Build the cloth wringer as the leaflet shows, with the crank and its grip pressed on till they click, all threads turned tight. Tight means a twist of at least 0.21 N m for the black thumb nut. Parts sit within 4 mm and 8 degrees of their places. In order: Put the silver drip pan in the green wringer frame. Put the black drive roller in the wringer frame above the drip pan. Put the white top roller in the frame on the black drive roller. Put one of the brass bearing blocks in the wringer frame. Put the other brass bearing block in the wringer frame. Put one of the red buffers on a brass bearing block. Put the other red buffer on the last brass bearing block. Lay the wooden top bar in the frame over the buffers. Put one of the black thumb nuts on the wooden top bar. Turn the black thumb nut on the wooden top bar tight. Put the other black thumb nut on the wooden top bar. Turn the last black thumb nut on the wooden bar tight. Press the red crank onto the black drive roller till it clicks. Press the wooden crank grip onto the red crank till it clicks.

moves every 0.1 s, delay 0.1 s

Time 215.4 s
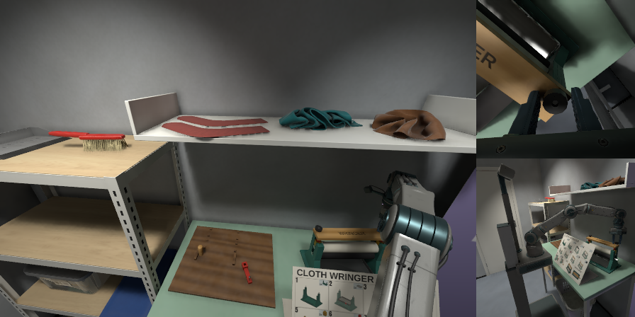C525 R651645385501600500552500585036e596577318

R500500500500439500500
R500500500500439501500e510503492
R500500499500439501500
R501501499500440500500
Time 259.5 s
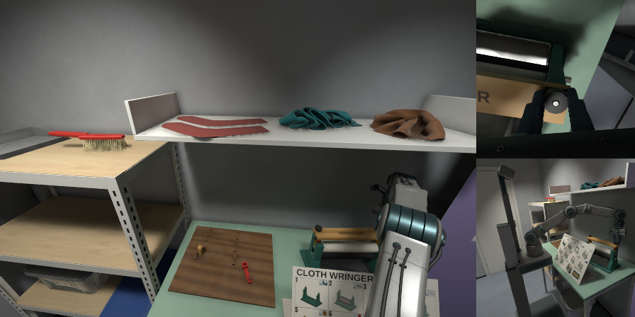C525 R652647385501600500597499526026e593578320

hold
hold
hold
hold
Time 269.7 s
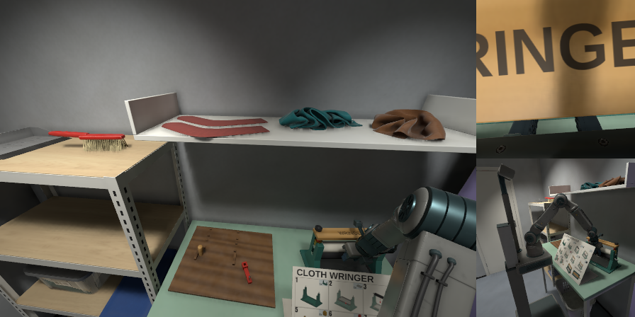C525 R619676373501594534600499500036e586556304

hold
hold
hold
hold
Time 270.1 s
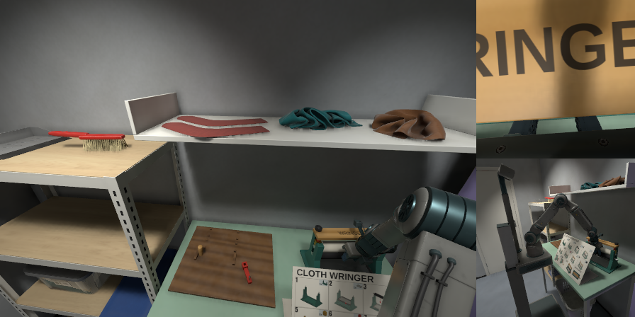C525 R619676373501594534600499500036e586556304

hold
hold
hold
hold
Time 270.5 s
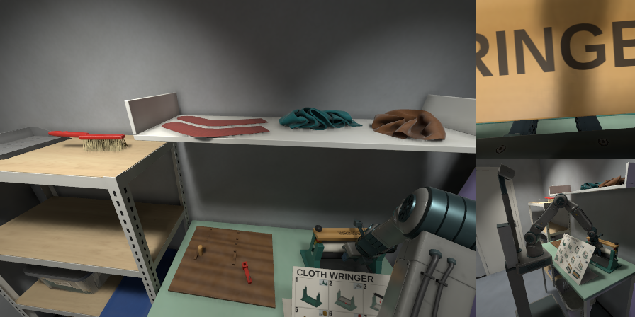C525 R619676373501594535600499500036e586556304

hold
hold
hold
hold
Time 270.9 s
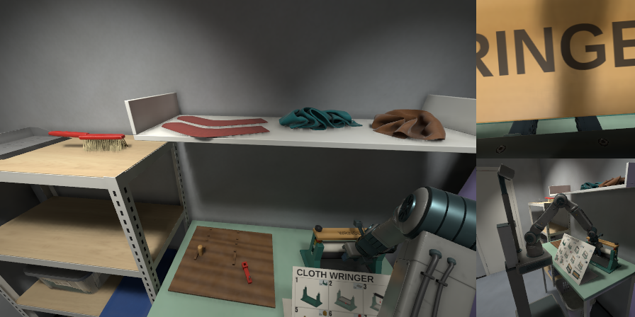C525 R619676373501594535600499500036e586556304

hold
hold
hold
hold
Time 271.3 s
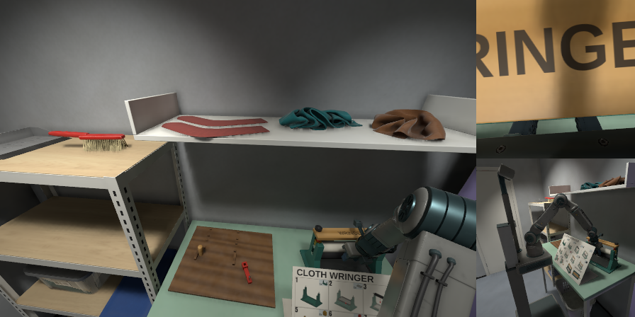C525 R619676373501594534600499500036e586556304

hold
hold
hold
hold
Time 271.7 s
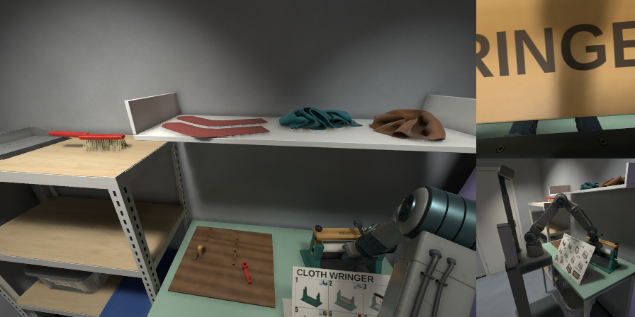C525 R619676373501594535600499500036e586556304

hold
hold
hold
hold
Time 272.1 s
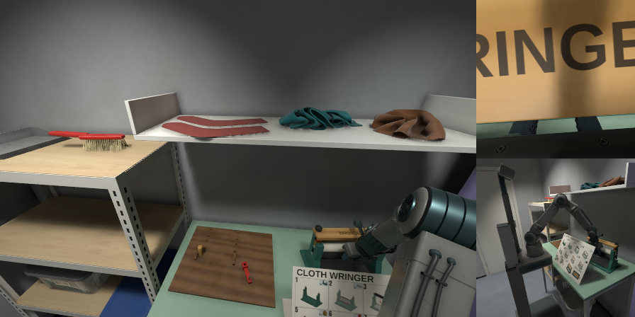C525 R619676373501594534600499500036e586556304

hold
hold
hold
hold
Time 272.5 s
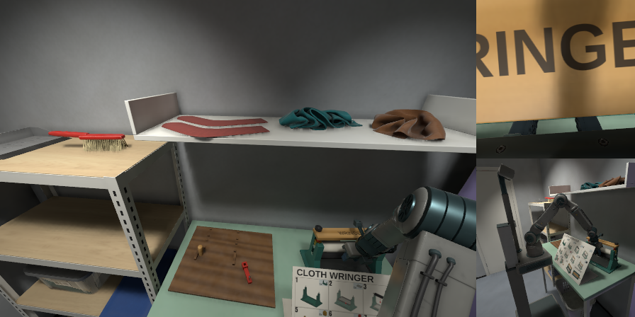C525 R619676373501594534600499500036e586556304

hold
hold
hold
hold
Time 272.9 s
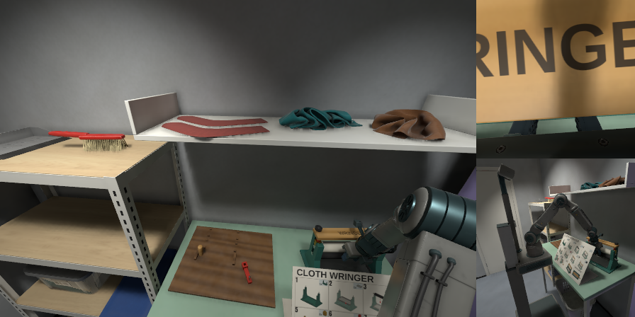C525 R619676373501594534600499500036e586556304

hold
hold
hold
hold
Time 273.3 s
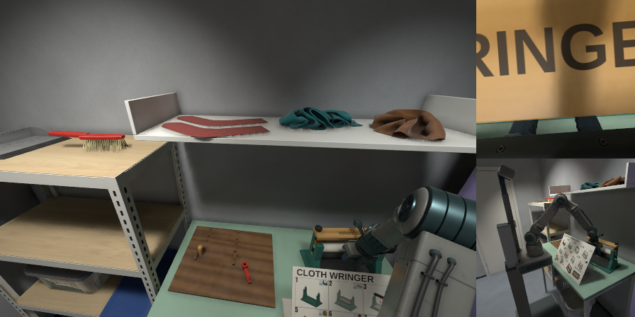C525 R619676373501594535600499500036e586556304

hold
hold
hold
hold
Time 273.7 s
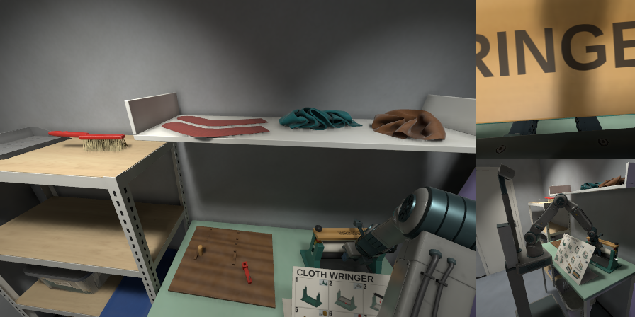C525 R619676373501594535600499500036e586556304

hold
hold
hold
hold
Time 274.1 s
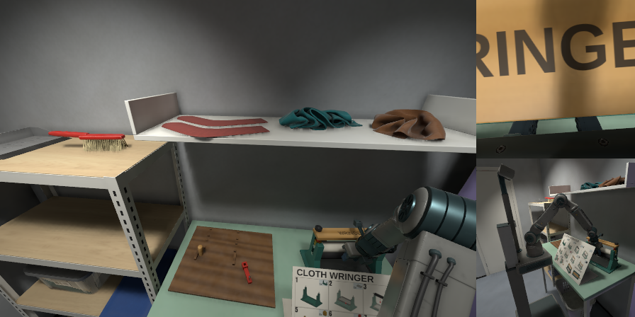C525 R619676373501594534600499500036e586556304

hold
hold
hold
hold
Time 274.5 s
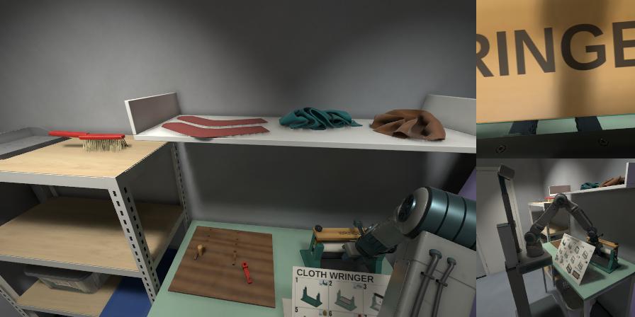C525 R619676373501594534600499500036e586556304

hold
hold
hold
hold
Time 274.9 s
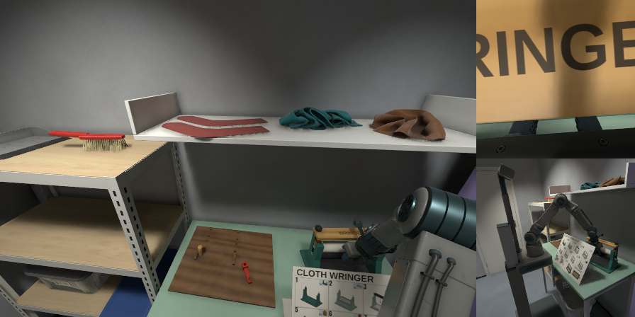C525 R619676373501594534600499500036e586556304

hold
hold
hold
hold
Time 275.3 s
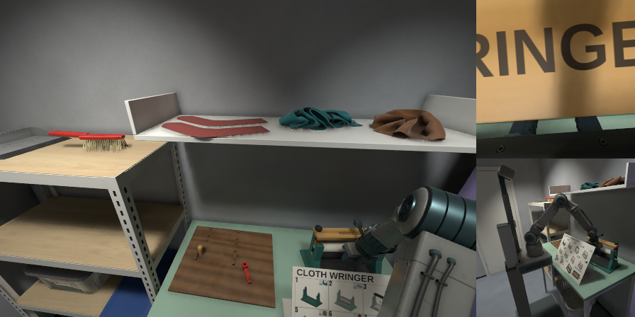C525 R619676373501594534600499500036e586556304

hold
hold
hold
R500494495
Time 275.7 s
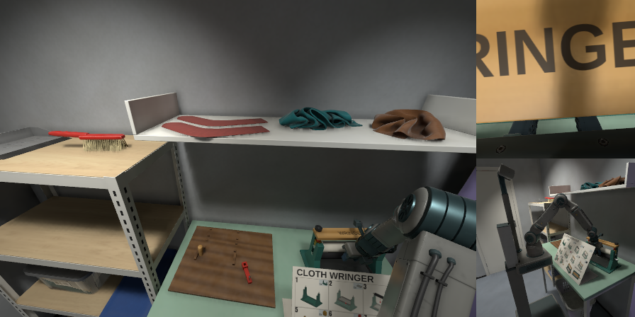C525 R619676373501594534600499500036e586556304

R500487488
R498483485500499499500
R495481487500496498500
R489474490500489495500
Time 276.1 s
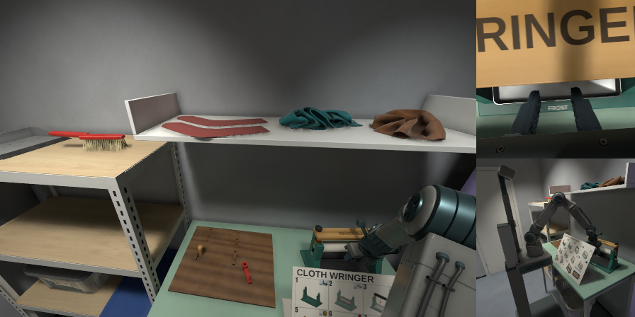C525 R618671368502594535600498501036e583550299

R481466490499481491500
R472460492498473486500
R466459496498467483500
R465464499497463482500
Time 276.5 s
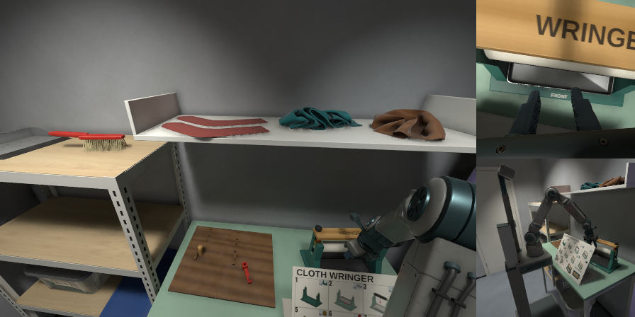C525 R609656365506594535593482532036e570540290

R465471502497462482500
R465478506496462483500
R464483508496461484500
R465487510496461485500
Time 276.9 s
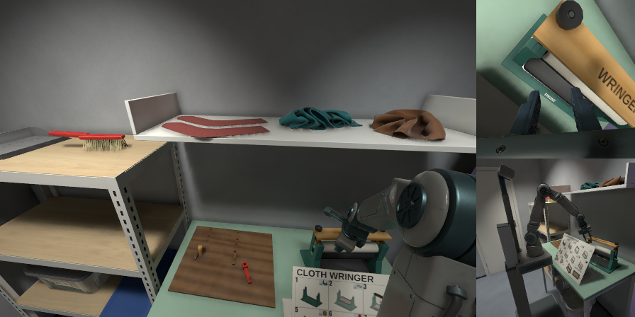C525 R594644366511593535554465577036e559535283

R466491511496461485500
R466496512497461486500e496499498
R467499512497461486500e499501500
R468500512497461486500
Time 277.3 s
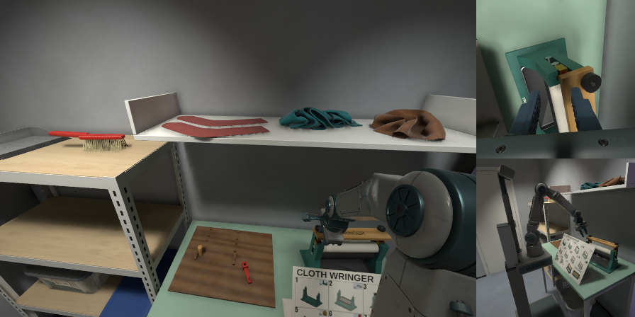C525 R579641371511592537494464593036e556534282

R467502513497460487500
R468504512497460487500
R469506511497460487500
R469507511498460487500
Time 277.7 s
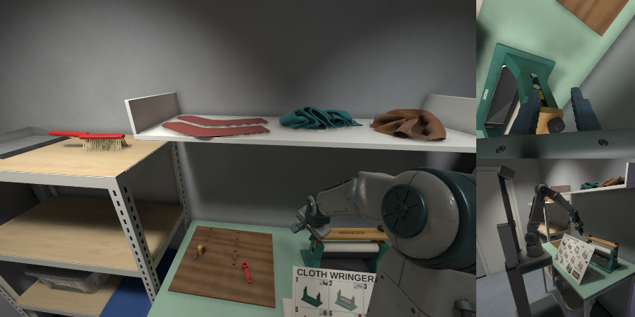C525 R565642376508592538437476573036e556535285

R469508510498460487500
R470509509499461487500
R470510509499461487500
R469511508499460486500e507507516
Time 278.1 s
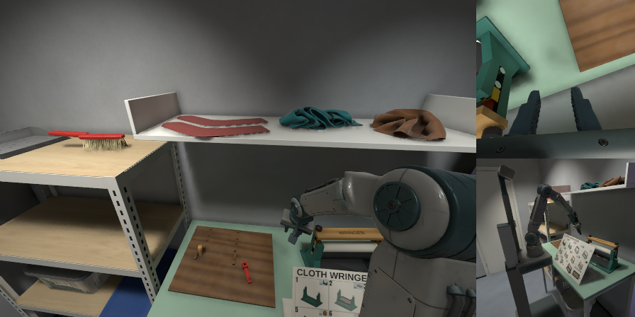C525 R552646380504592539403494525036e557537291

R470512508499460485500
R471513506500462484500
R470515505499462483500
R470516504498463480500
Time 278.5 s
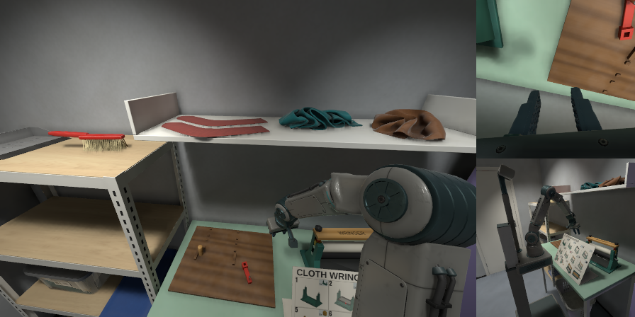C525 R539651383503592539407517468036e557541299

R472516503498465477500
R472517501497468474500
R472518500496470472500
R474518499494473469500e471518530
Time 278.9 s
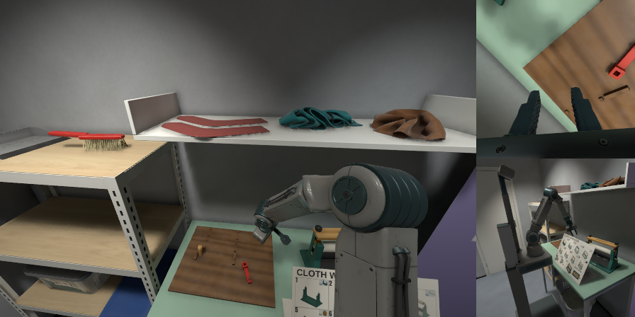C525 R527659384515591539445540427036e547545309

R476518498492476467500
R476518497490480465500
R476519496488483463500
R476519494486487462500
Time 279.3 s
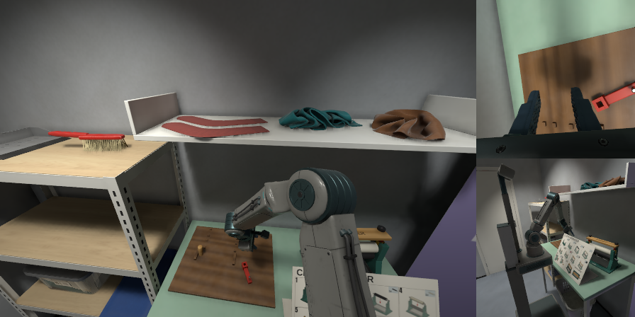C525 R517666384545581537495544410036e531557323

R476519492485490462500
R474521490484494463500
R474522490485497466500
R479520491488498475500e458554512
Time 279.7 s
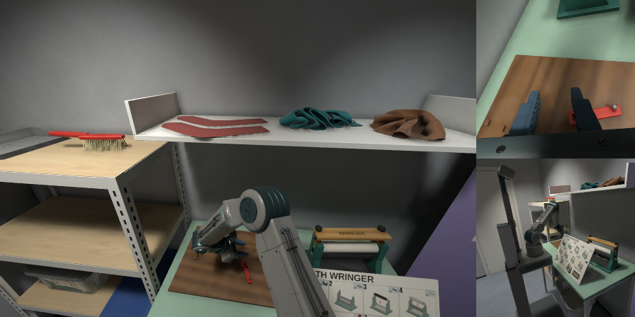C525 R506675381579555529525515404036e506581333

R487516493492499484500
R498513498496500493500
R505512501
R505508502
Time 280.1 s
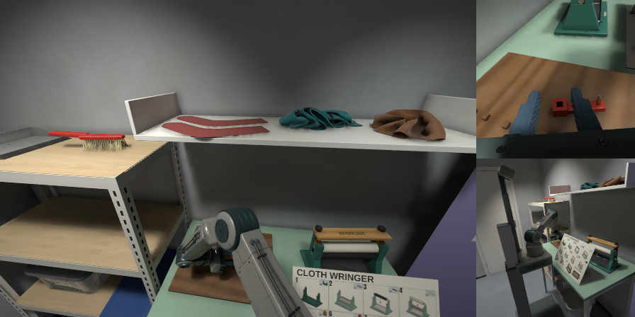C525 R502682379588540525528500404036e500592336

R503503500
hold
hold
R505507501
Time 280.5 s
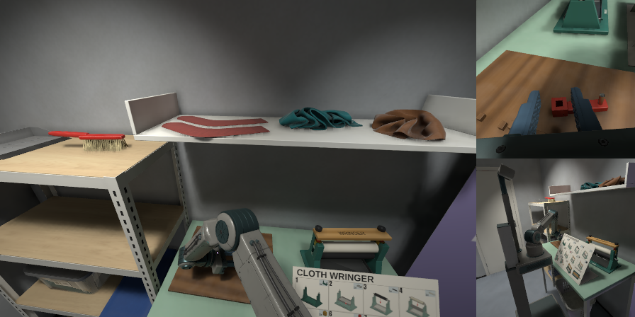C525 R503683379588541525528500404036e500593336

R511515502
R515521503
R515522503
R513519503
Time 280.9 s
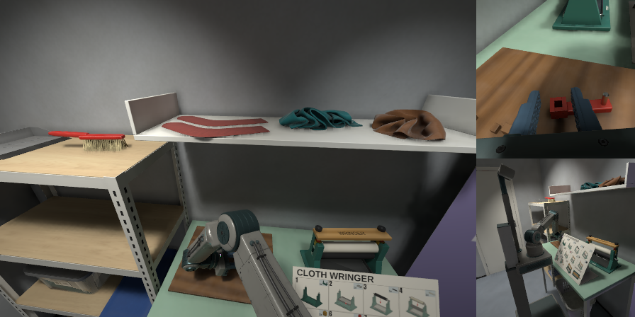C525 R507690380588541525528500404036e501597338

R510515502
R505507501
R501502500500499500500
hold
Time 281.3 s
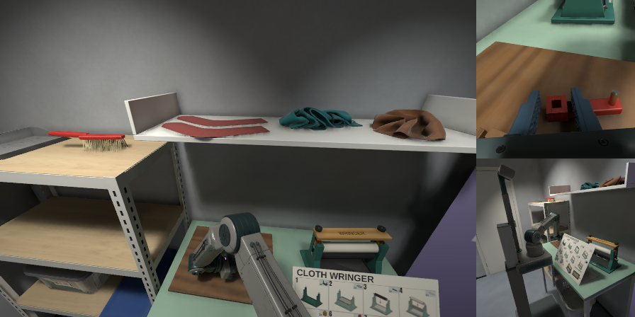C525 R511695381588540525527500404036e501599339

R500501500500500500464
hold
hold
hold
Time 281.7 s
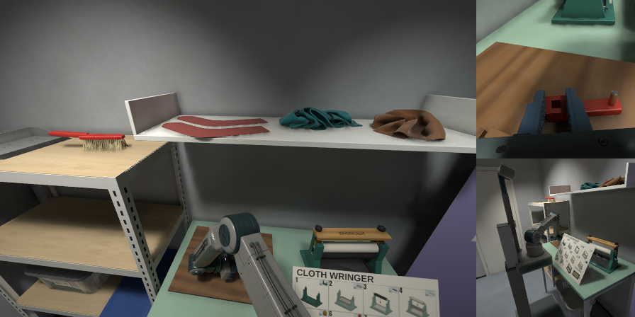C525 R511695381588540526528500404023e501600339

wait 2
R500491500
R499480500500499501500
R499468502500497505500e515466494
R499459504500493511500e526450490
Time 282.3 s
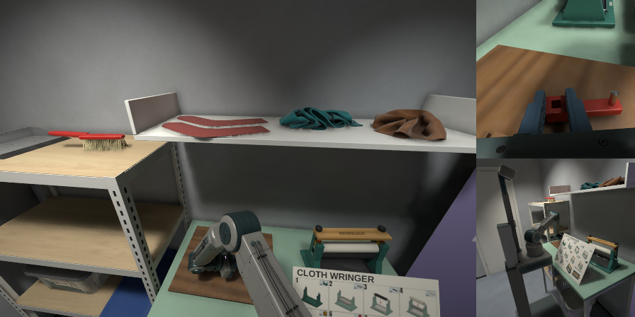C525 R510689381587542527529501404023e504592338

R498449507500488521500
R496442508500484529500
R495436507502485530500
R495434507504487527500
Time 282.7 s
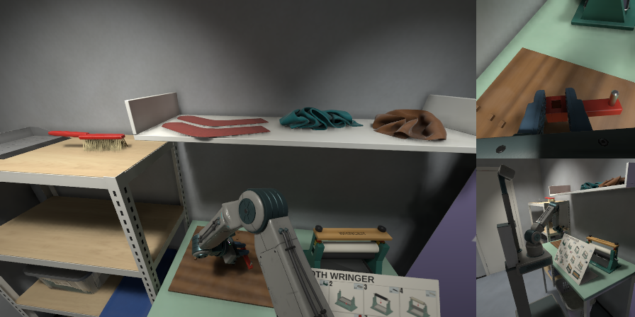C525 R509667383563566542544514411023e524560324

R495433508506491521500
R497432507508496515500
R498431507510499509500
R499431507512501505500
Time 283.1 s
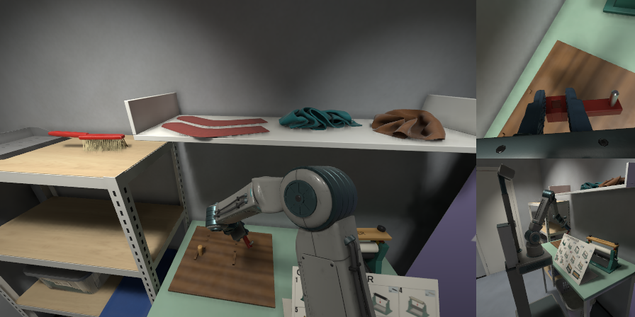C525 R507639386538575555547535419023e535541302

R500435505512502503500e506483464
R502443504510503502500
R502458503507502501500
R501472502504501500500
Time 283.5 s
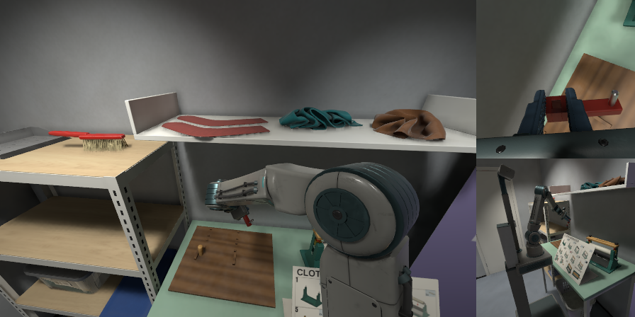C525 R507612388536567565543550425023e537535289

R501486501502501499500
hold
hold
hold
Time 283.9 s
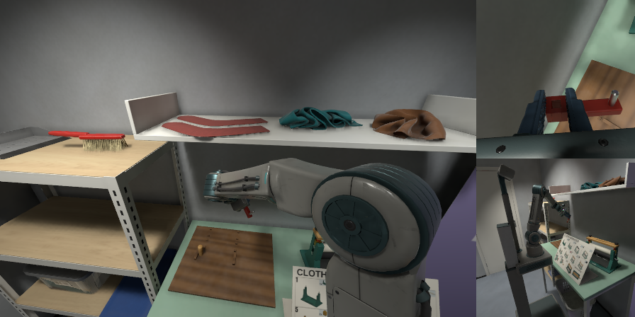C525 R508607388537565566543551426023e537534287

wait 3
R500500500
hold
hold
R500500500 B498500500
B491500500
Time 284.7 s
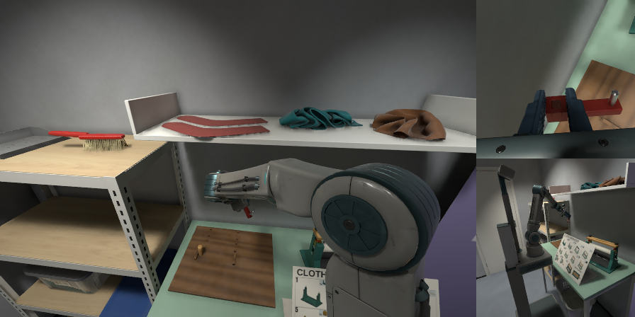C525 R508608388537565566543551425023e537534287

B481500500
R500499498500500500500 B471500500
B461500500
R500499499 B453500500
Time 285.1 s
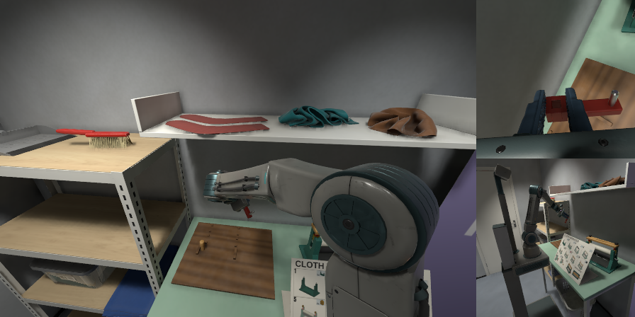C525 R508608388537565566543551425023e536535287

B446500500
B440500500
B435500500
B431500500
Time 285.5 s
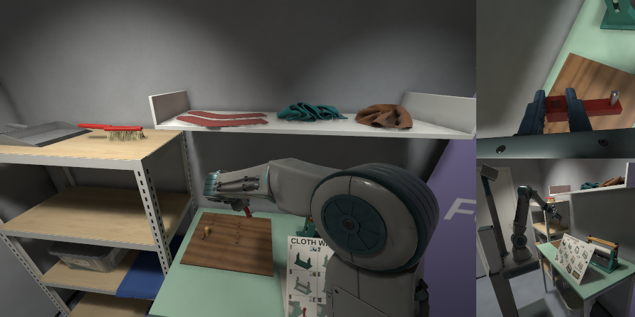C525 R508608388537565566543551425023e537535287

B430500501
B430500501
B432500501
B435500500
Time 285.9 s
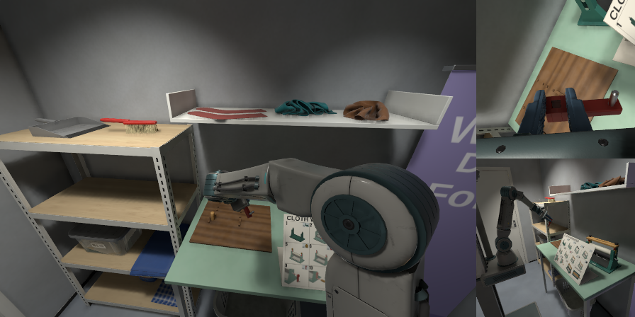C525 R508608388537565566543551425023e537535288

B439500500
B445500500
B452500500
B460500500
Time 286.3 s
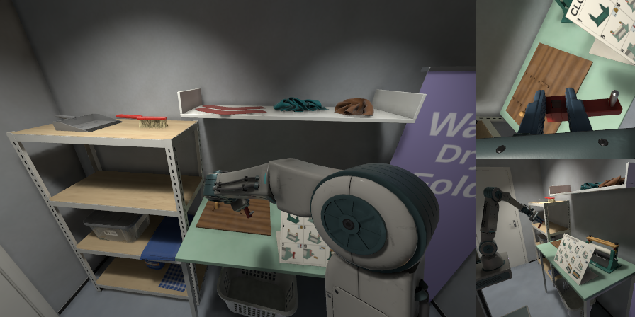C525 R508607389537565566543551426023e537535288

B469500500
B479500500
B490500500
B499500497
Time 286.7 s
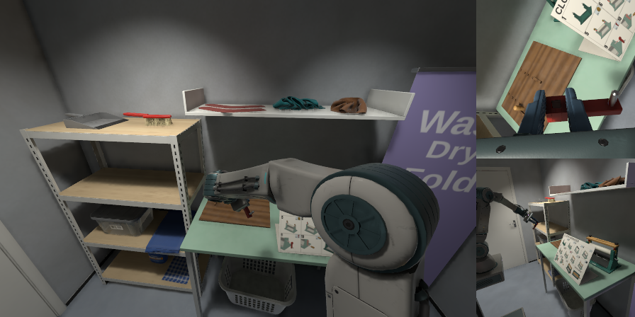C525 R508607389537565566543551426023e537535288

B506500490
B511500478
R501500501 B516499465
R502500501 B520499454
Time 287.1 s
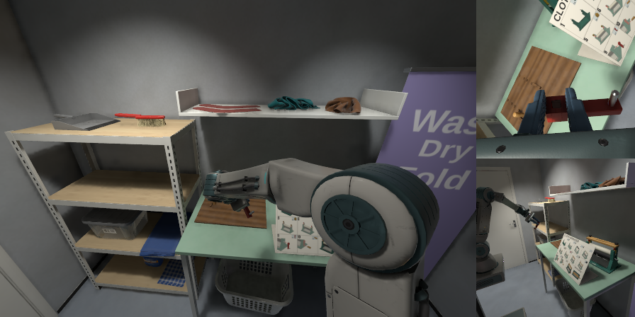C525 R508607389537565566543551425023e537535288

B525499446
B529498440
R501500501 B532498432
B535498426
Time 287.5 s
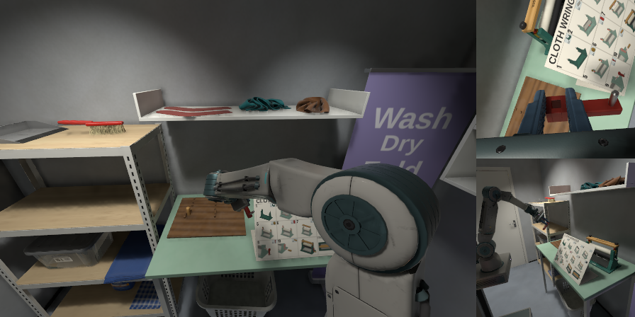C525 R508608389537565566543551425023e537534288

B537497423
B538497420
R501500500 B538497420
B537497422
